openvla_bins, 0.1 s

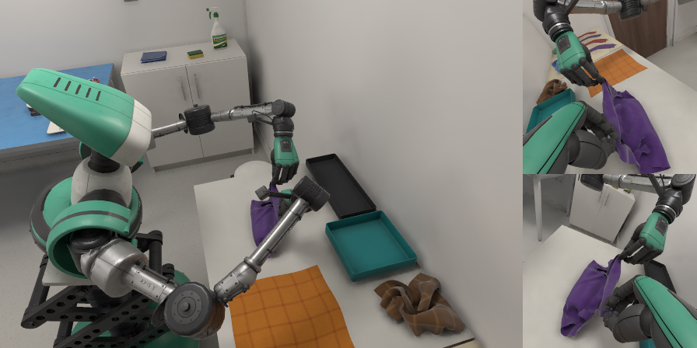R 61 130 914, -14 79 60, -3 -61 79, 0, tips 15 48 121, 22 59 126, 4 52 124, -13 50 122, -27 53 109. L 42 18 1058, -19 78 60, -23 -63 74, 0, tips 15 -49 120, 22 -57 125, 4 -52 123, -13 -51 122, -27 -52 110. Base. Camera 802, -5 -78 -63

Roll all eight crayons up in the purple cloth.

128 128 128 128 128 128 0 128 128 128 128 128 128 128 128 128 128 128 128 128 128 128 127 128 127 128 128 128 0 128 128 128 128 128 128 128 128 128 128 128 128 128 128 128 128 128 128
